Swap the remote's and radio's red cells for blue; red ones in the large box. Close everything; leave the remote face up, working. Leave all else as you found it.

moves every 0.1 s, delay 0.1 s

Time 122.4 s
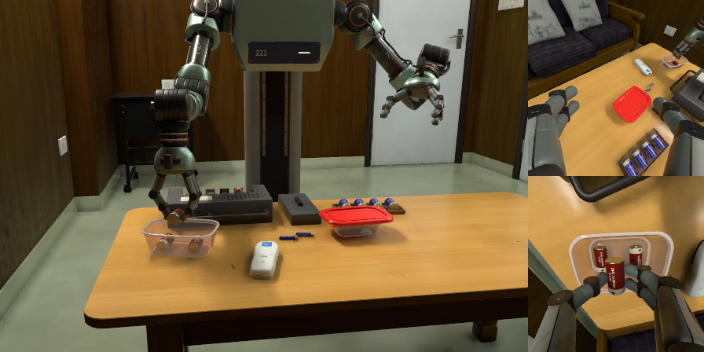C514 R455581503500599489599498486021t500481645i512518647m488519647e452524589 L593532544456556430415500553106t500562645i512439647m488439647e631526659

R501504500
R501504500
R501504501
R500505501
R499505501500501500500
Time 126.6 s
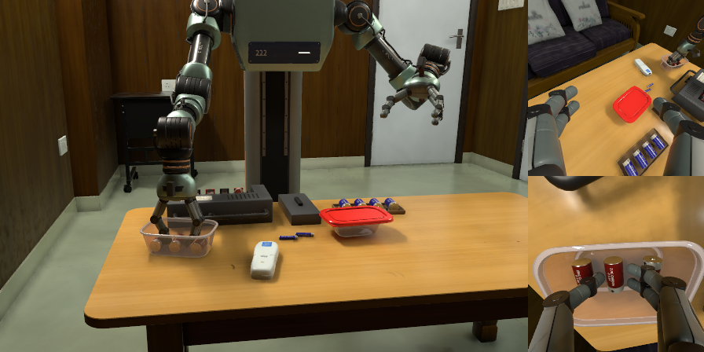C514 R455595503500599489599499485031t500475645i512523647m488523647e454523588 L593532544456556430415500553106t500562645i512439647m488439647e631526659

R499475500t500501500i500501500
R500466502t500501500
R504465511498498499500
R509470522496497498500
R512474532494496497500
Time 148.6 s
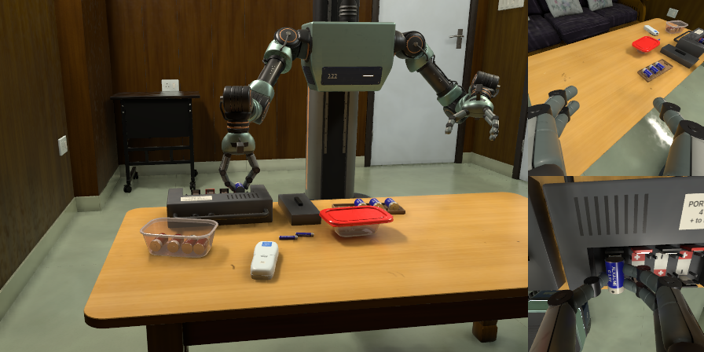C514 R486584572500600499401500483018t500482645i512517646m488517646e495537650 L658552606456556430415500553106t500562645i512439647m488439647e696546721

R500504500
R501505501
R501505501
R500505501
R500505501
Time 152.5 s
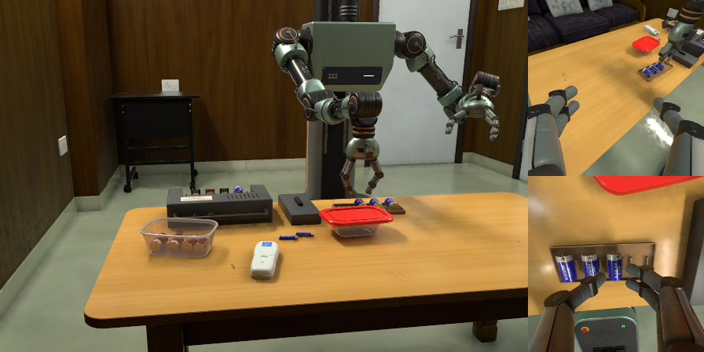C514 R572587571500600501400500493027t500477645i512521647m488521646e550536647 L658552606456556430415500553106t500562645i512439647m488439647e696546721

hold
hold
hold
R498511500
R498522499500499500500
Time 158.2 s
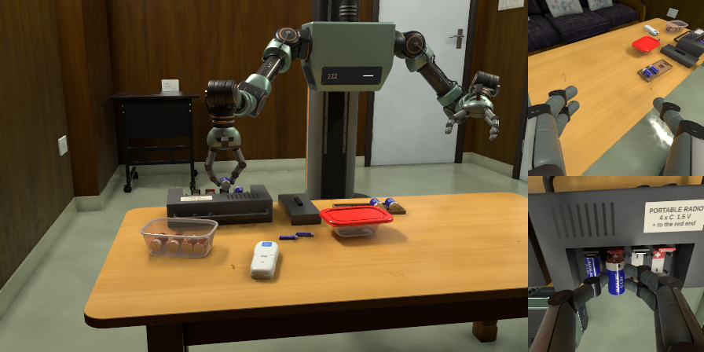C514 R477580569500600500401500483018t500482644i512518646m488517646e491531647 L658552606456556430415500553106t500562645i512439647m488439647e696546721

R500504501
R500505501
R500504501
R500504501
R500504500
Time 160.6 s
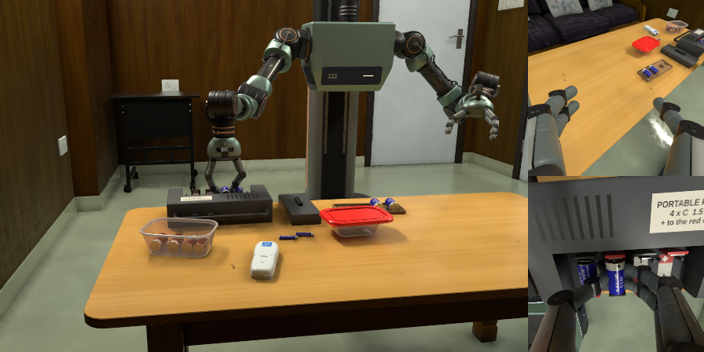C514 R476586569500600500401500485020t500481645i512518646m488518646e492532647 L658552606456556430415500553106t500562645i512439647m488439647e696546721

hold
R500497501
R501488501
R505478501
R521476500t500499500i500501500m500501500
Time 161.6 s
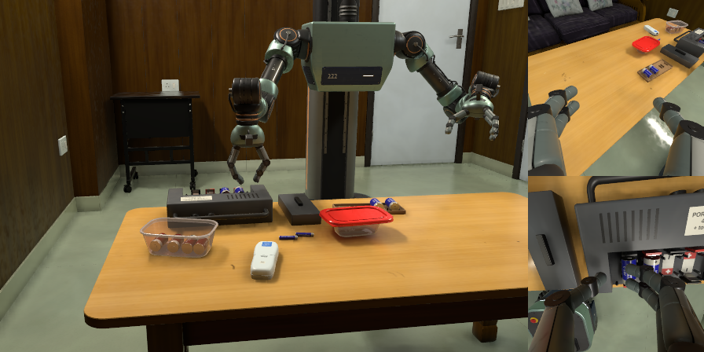C514 R498579570501600500401501487026t500478645i512521646m488521647e504538647 L658552606456556430415500553106t500562645i512439647m488439647e696546721

R559505502500501500500
R557505501500501500500
R558505501500501500500
R557505501500501500500
R558505502500502500500
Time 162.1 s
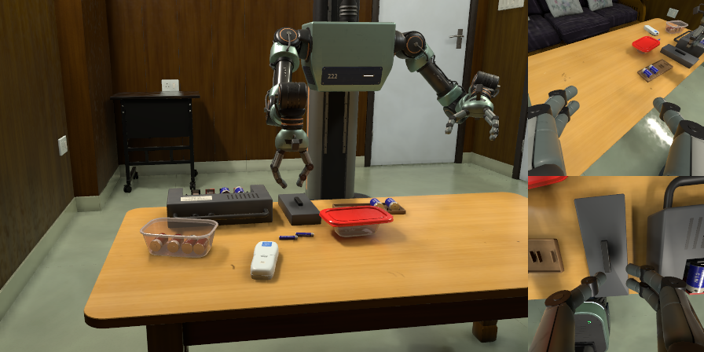C514 R528582570500600500401500489027t500477646i512522646m488522646e524542647 L658552606456556430415500553106t500562645i512439647m488439647e696546721

R558505502
R557505501
R558505501500501499500
R558505501
R557505502500501500500
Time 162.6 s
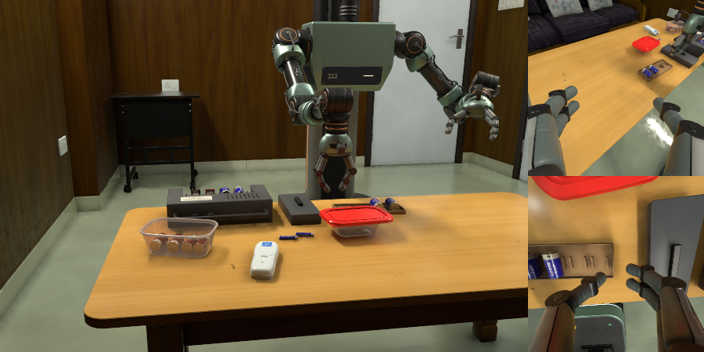C514 R558585570501600501400501491027t500477646i512522646m488522646e543538647 L658552606456556430415500553106t500562645i512439647m488439647e696546721

R556505501499501500500
R554504502
R534502502
R513500501
hold
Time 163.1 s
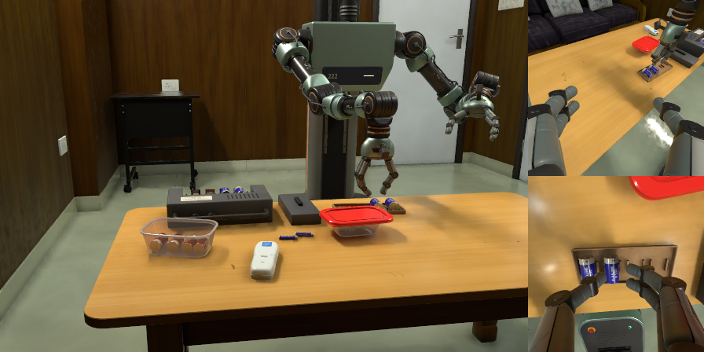C514 R582587571500600500400500492027t500477646i512522646m488522646e554530645 L658552606456556430415500553106t500562645i512439647m488439647e696546721

hold
hold
hold
R498499501
R497499501500501500500
hold
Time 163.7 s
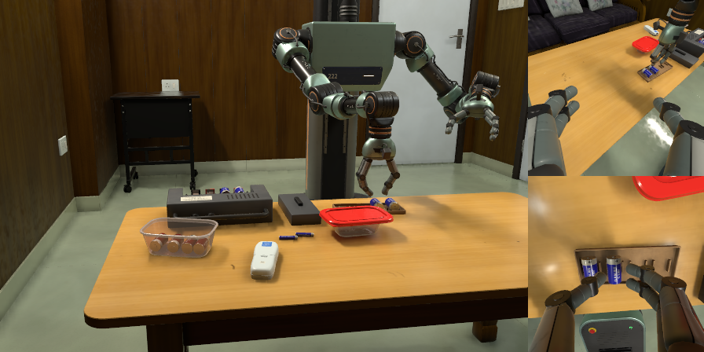C514 R581587570500600500400500492027t500477646i512522646m488522646e554531645 L658552606456556430415500553106t500562645i512439647m488439647e696546721

hold
hold
R501511502500501500500
R503522504
R502524504500501500500
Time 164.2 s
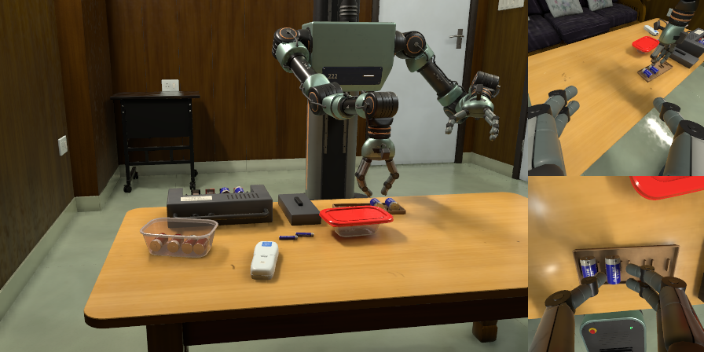C514 R581590571500600500400500494027t500477646i512522646m488522646e554531646 L658552606456556430415500553106t500562645i512439647m488439647e696546721

R501515502
R499506501
hold
hold
hold
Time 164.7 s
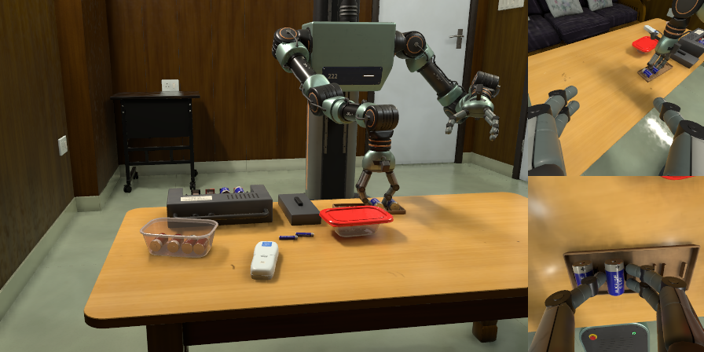C514 R582596571500600500400500494027t500477646i512522646m488522646e554531646 L658552606456556430415500553106t500562645i512439647m488439647e696546721

Rt500505500i500496500m500496500
hold
Rt500503500i500496500m500496500
Ri500500501m500500501
Rt500512496i500493498m500493498
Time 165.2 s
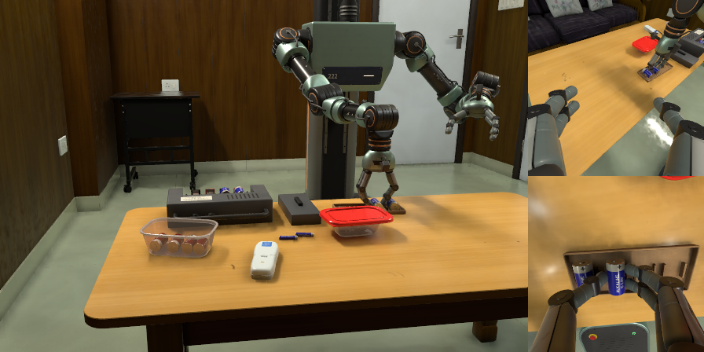C514 R582596571500600500400500494022t500480646i512519647m488519647e554531646 L658552606456556430415500553106t500562645i512439647m488439647e696546721

Rt500521490i500485494m500485494
Rt500526486i500479491m500479491
Rt500524488
Rt500524488m500479491
Ri500479491
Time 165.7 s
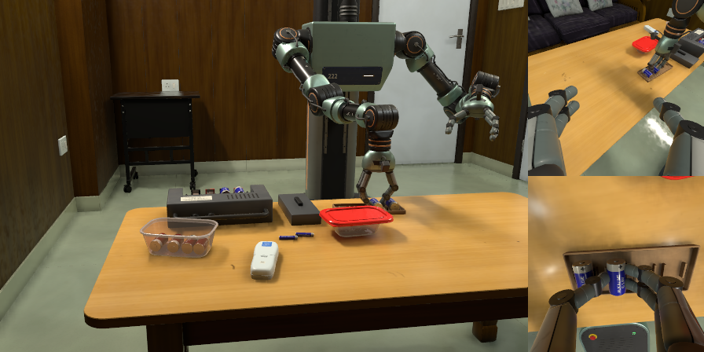C514 R582596571500600500400500494018t500483645i512519646m488519646e554531646 L658552606456556430415500553106t500562645i512439647m488439647e696546721

hold
R500497501
R500490501
R496482500500498500500
R484476496500488499500
R470474493500477499500
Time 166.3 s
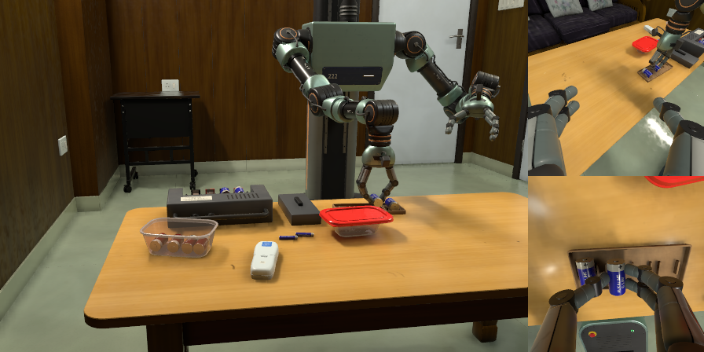C514 R580590571501600500401501488018t500483645i512519646m488519646e553532646 L658552606456556430415500553106t500562645i512439647m488439647e696546721

R459475491500468499500
R453475490500463499500
R451475489500461499500
R451475489499461499500
R450474489499460499500
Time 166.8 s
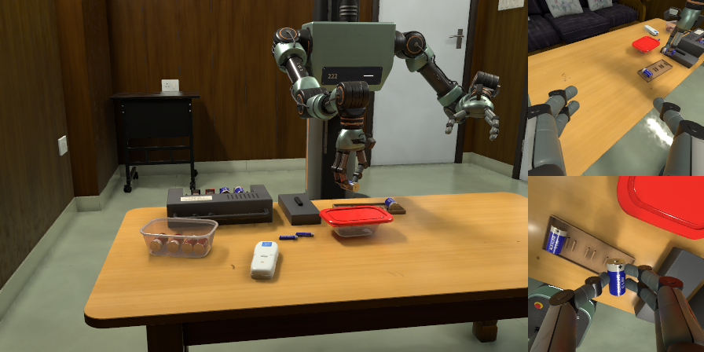C514 R557578565502600500427502432018t500483645i512519646m488519646e540533642 L658552606456556430415500553106t500562645i512439647m488439647e696546721

R451475489499461499500
R452475488499461499500
R451476489499460499500
R450480491499460499500
R451486495499461499500
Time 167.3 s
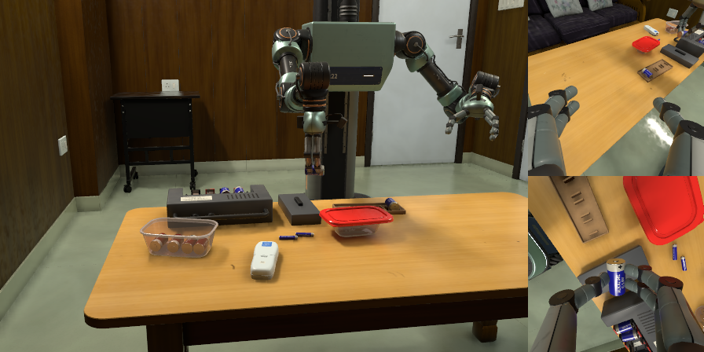C514 R532566560504600501487501401018t500483645i512519646m488519646e525528636 L658552606456556430415500553106t500562645i512439647m488439647e696546721

R452492498499462499500
R452498502498462499500
R450505505498461498500
R452510508498461498500
R451513509498460499500
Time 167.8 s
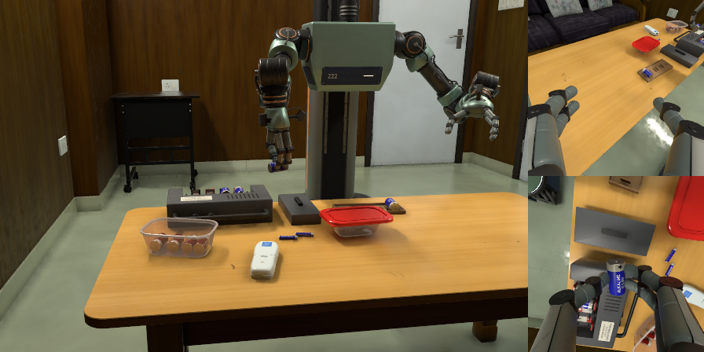C514 R507567561506600501553498415018t500483645i512519646m488519646e509526637 L658552606456556430415500553106t500562645i512439647m488439647e696546721

R452513509497461499500
R452513510497461499500
R452513510497461498500
R452514510497461498500
R450514510497461499500
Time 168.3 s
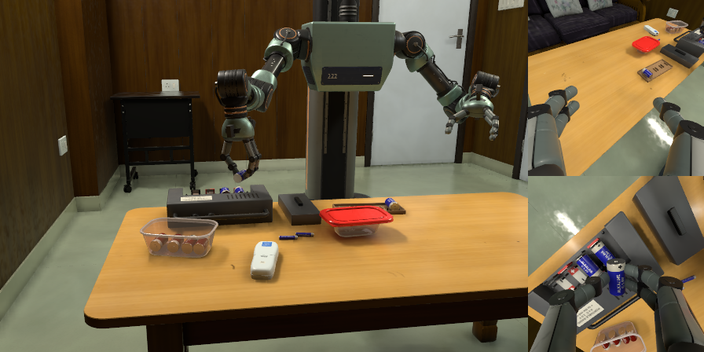C514 R483574565508600502595493468018t500483645i512519646m488519646e494526642 L658552606456556430415500553106t500562645i512439647m488439647e696546721

R452513510496461499500t500523489
R455512509496464499500
R473507506498478500500
hold
hold
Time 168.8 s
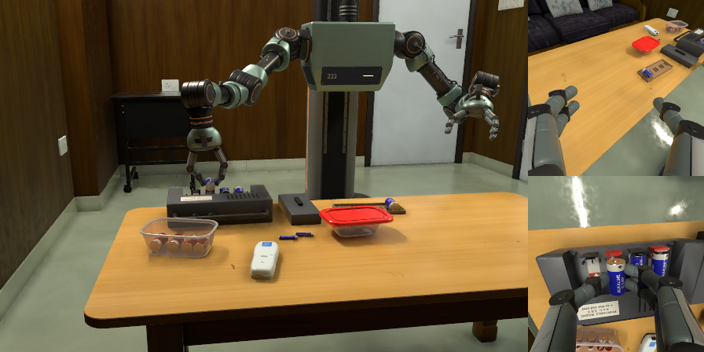C514 R466580569509600502598491515018t500483645i512518646m488518646e487521643 L658552606456556430415500553106t500562645i512439647m488439647e696546721

hold
hold
hold
R501498501
R502498501
hold
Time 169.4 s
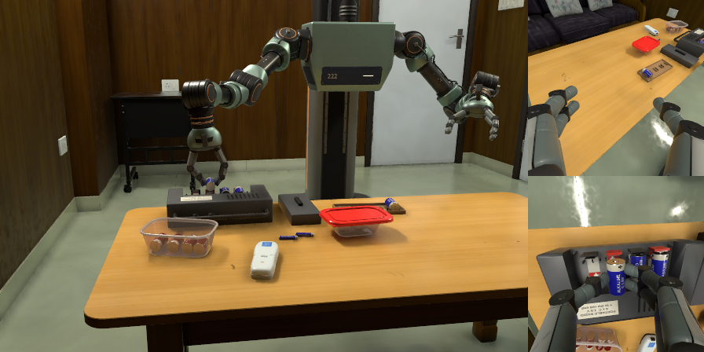C514 R466579569509600502599491515018t500483645i512518646m488518646e488522643 L658552606456556430415500553106t500562645i512439647m488439647e696546721

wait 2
R500499501
R500501501
R500503500
R500504500501500500500
R500503500
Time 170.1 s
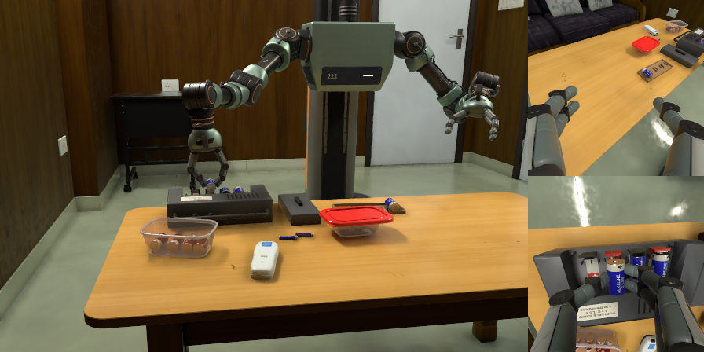C514 R466581569509600502599491515018t500483645i512518646m488518646e488521642 L658552606456556430415500553106t500562645i512439647m488439647e696546721

R500503501
R500504501
R500504501
R500504501
R500504501
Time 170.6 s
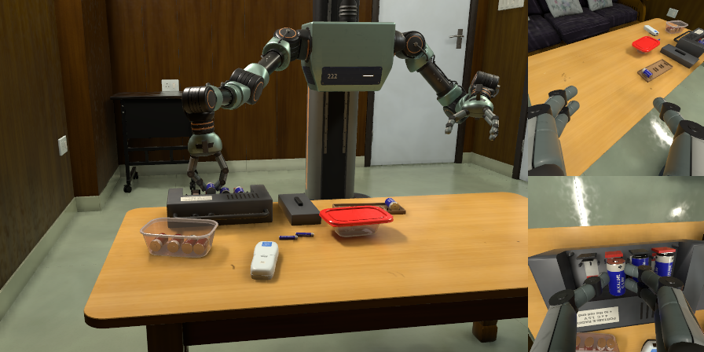C514 R466584568509600503599491515018t500483645i512518646m488518646e489520641 L658552606456556430415500553106t500562645i512439647m488439647e696546721

R500504502
R500503501
R500504501
R501504501
R501504502
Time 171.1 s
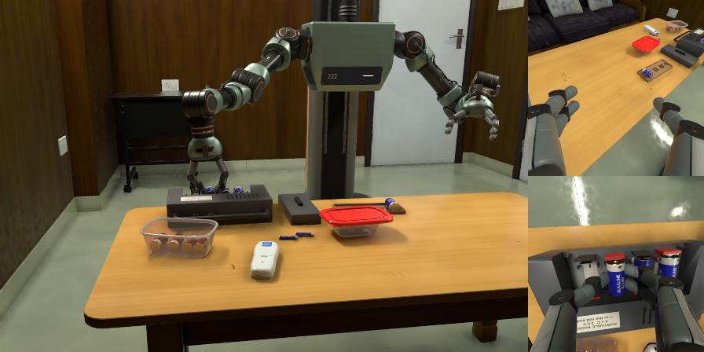C514 R466586568509600503599491515018t500483645i512518646m488518646e489520641 L658552606456556430415500553106t500562645i512439647m488439647e696546721

R500505502
R500506502
hold
hold
Rt500516493i500485494m500485494
R501500502t500505499i500495499m500495499
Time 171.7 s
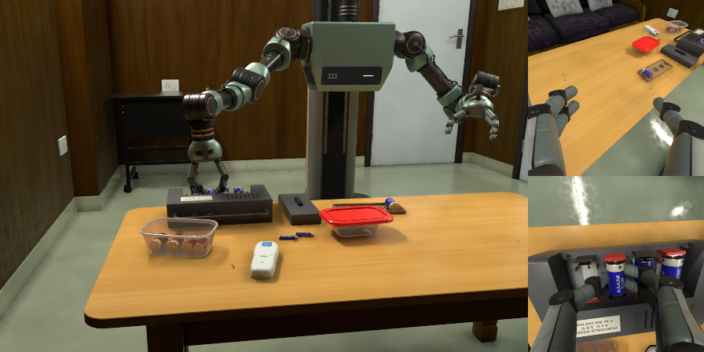C514 R466588568509600502599491515018t500483645i512518646m488518646e490519640 L658552606456556430415500553106t500562645i512439647m488439647e696546721

Rt500499500i500501500m500501500
R500500502t500498500i500503500m500503500
hold
R501497502
R502485502
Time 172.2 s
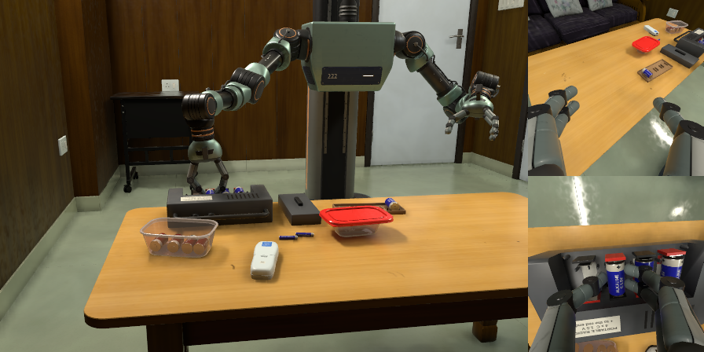C514 R466588569509600503599491514023t500479645i512519645m488519646e490520641 L658552606456556430415500553106t500562645i512439647m488439647e696546721

R505473501t500501499m500502500
R516466501499501500500t500500499
R530469502500502500500t500498500m500501500
R545482503500503501500i500501501m500500501
R554496502500504501500t500498501m500500501
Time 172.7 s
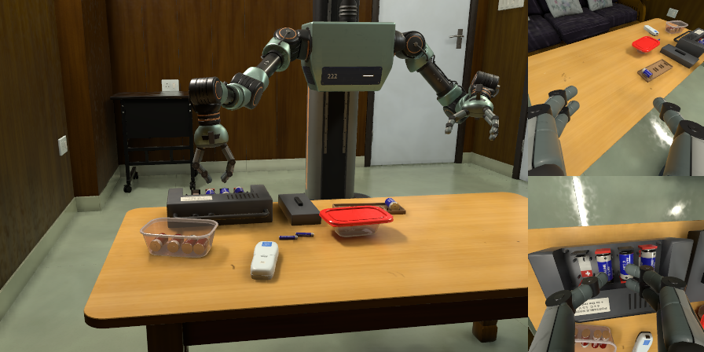C514 R475575569508600502599492513025t500479645i512521646m488521646e490527645 L658552606456556430415500553106t500562645i512439647m488439647e696546721

R559505503500504501500
R561506502500504501500
R561506503501504501500
R560506502501505501500
R559505503500505501500
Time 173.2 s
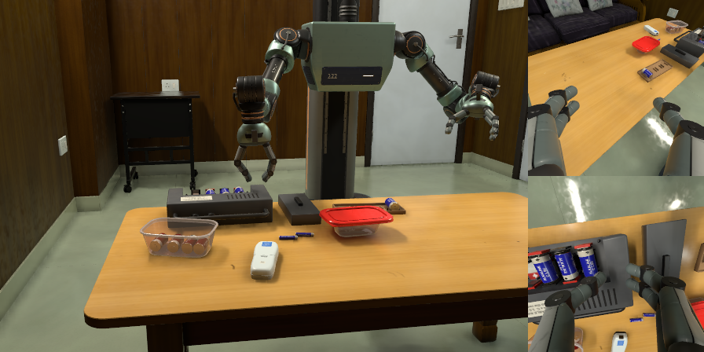C514 R505577570506600502600494505027t500477645i512522647m488521647e506538646 L658552606456556430415500553106t500562645i512439647m488439647e696546721

R559505503499504501500
R560506503500504501500
R559506502500504501500
R559505502500504501500
R559505502500504501500
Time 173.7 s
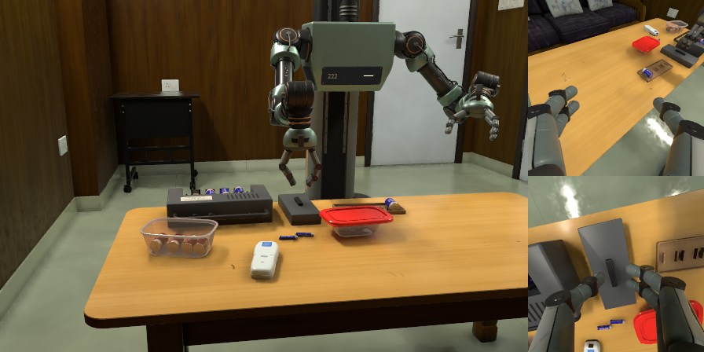C514 R535581570503600501600497498027t500477645i512522647m488521647e528541647 L658552606456556430415500553106t500562645i512439647m488439647e696546721

R558505502500504501500
R559505503499504501500
R560505503499504502500
R555505503499504502500
R536503502
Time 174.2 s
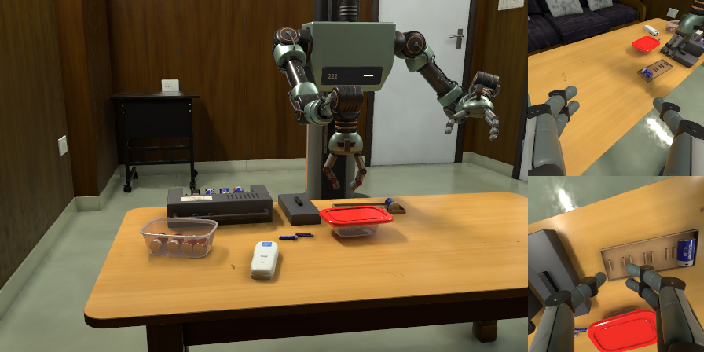C514 R565584571500600501600500490027t500477645i512522647m488521647e548537647 L658552606456556430415500553106t500562645i512439647m488439647e696546721

R513501501
hold
R499498500500500499500
hold
L500498501
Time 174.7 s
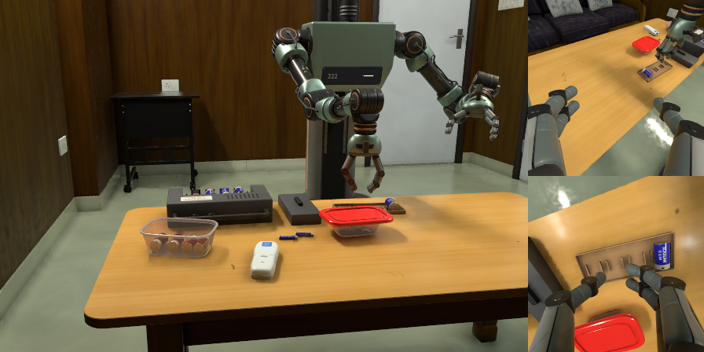C514 R572585571500600500599500489027t500478645i512522647m488521647e550536647 L658552606456556430415500553106t500562645i512439647m488439647e696546721

R498495501e499495500 L499494501e499496499
R499488501e499488500 L499487501e498490499
R499483501e500483499 L499483501e498486499
R499487501e500486499 L500487501e498489499
hold
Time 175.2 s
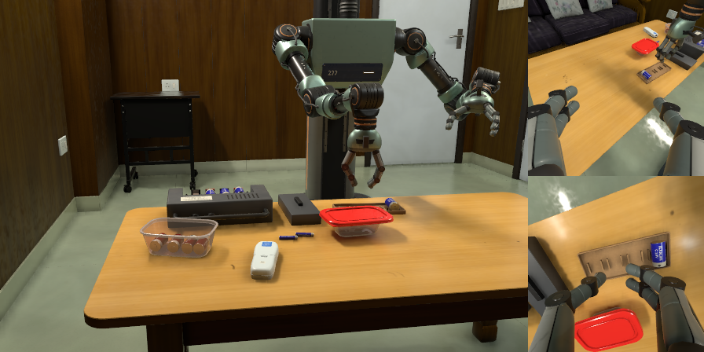C514 R572580572500600500599500489027t500478645i512522647m488521647e550531647 L658547606456556430415500553106t500562645i512439647m488439647e696541721

hold
hold
hold
L499498501
B500498508
B500494525
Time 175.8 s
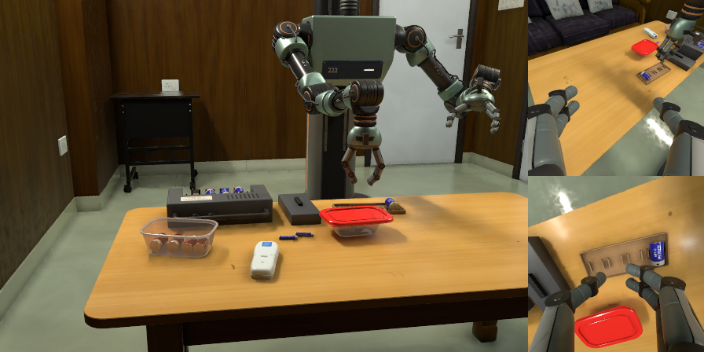C514 R571579572500600500599500489027t500478645i512522647m488521647e550531647 L658547606456556430415500553106t500562645i512439647m488439647e696541722

B500490543
B500488552
B500488550
B500491538
B500495519
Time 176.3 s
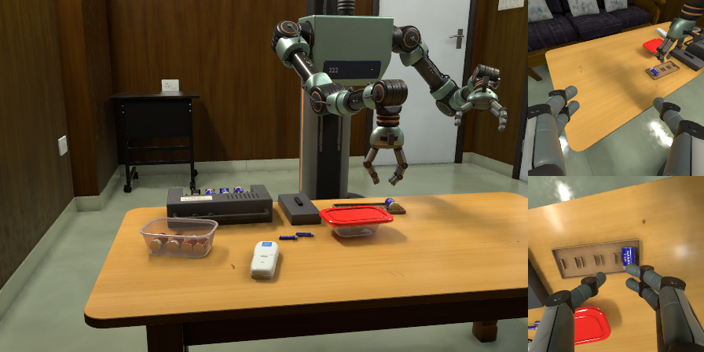C514 R590579571500600500600500504027t500478645i512522647m488521647e558531643 L671547619467556424408500540106t500562645i512439647m488439647e691541739

R500499500
hold
hold
hold
R500519502
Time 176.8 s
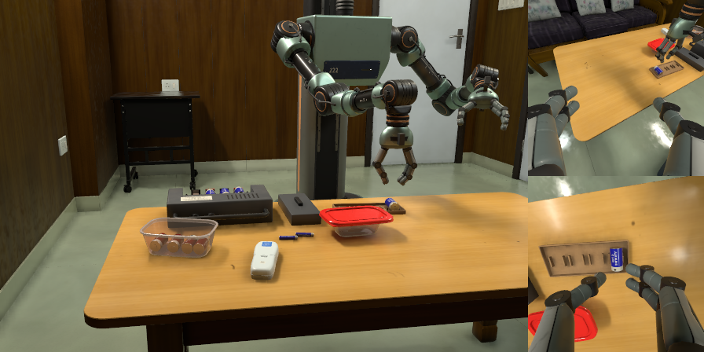C514 R593579571500600500600500506027t500478645i512522647m488521647e558530642 L673547620469556423407500538106t500562645i512439647m488439647e690541740

R501536504
R500539505500499500500
R500525502
R500517501
R500511501
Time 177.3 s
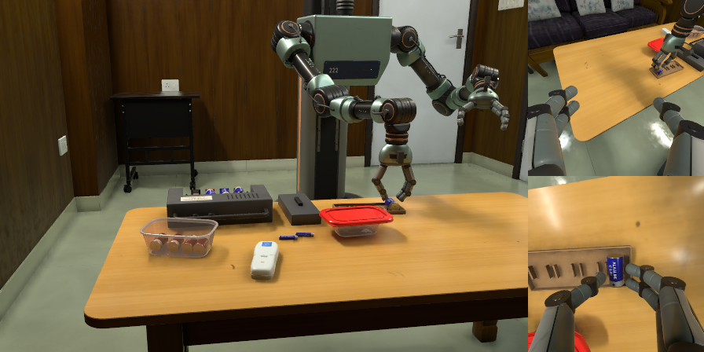C514 R593594572500600500600500507027t500478645i512522647m488521647e558532643 L673547620469556423407500538106t500562645i512439647m488439647e690541740

R499505501
hold
R499499500
hold
Rt500504500i500496500m500495500
Rt500505500i500495500
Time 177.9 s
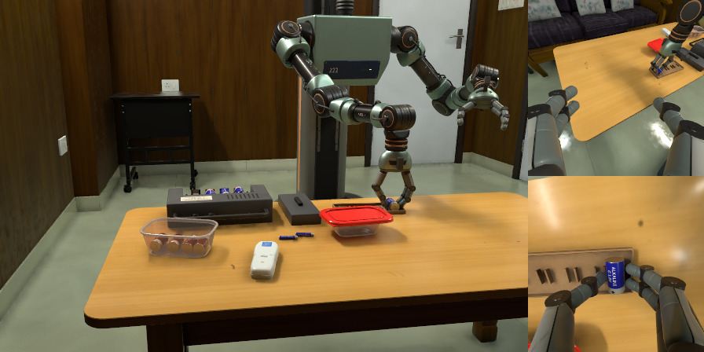C514 R594596572500600500600500507026t500478645i512521647m488521647e558532643 L673547620469556423407500538106t500562645i512439647m488439647e690541740

Rt500505500i500495500m500494500
Rt500501500i500499500m500499500
Rt500510496i500493497m500492497
Rt500520491i500485494m500484493
Rt500527486i500480491m500478490
Rt500526487m500479491
Ri500480492
